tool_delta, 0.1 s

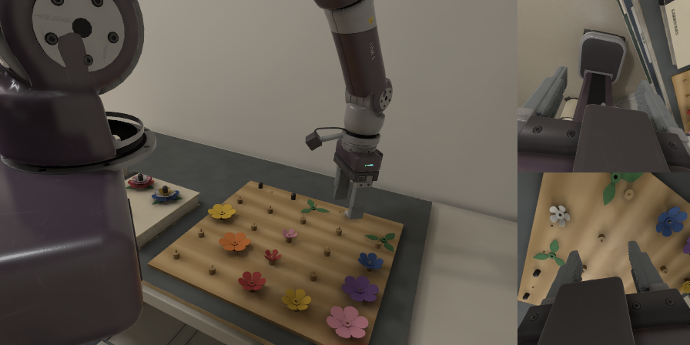R 195 368 616, -1 100 0, 20 0 -98, 64. L -473 193 489, 0 100 0, 92 0 39, 94. Base. Camera 469, 2 44 90, 100 -4 0

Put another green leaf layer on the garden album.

R543523515500501503500 L500500500 B500500500
